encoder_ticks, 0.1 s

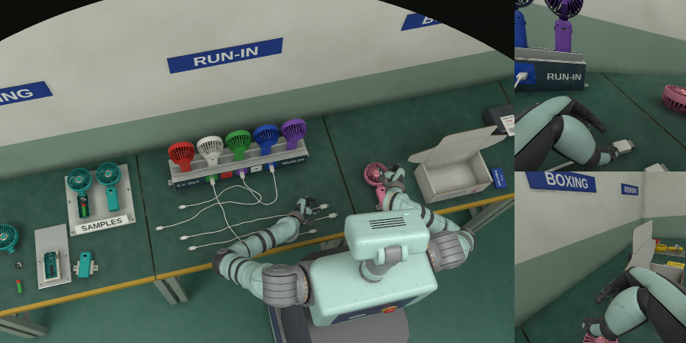R joints 8 40 -31 144 117 126 -96, 392 -248 255, 75 25 -62, 31 -95 -1, 14, tips 13 21 105, 13 58 105, 6 37 62. L joints 31 34 -76 95 148 28 -47, 376 -18 34, 0 -80 -60, -100 -1 1, 14, tips 13 -21 105, 13 -58 105, 5 -36 62. Torso joints 373. Base. Camera -228 397 1894, 39 -11 -91, -23 -97 2
2139,2505,1696,3683,3384,3480,958,14,13,21,105,13,58,105,6,37,62,2395,2437,1180,3127,3729,2368,1509,14,13,-21,105,13,-58,105,5,-36,62,373,0,0,2048

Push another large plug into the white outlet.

2140,2505,1696,3684,3383,3481,957,14,13,21,105,13,58,105,6,37,61,2374,2388,1199,3069,3702,2333,1532,14,13,-21,105,13,-58,105,5,-36,62,373,0,0,2048
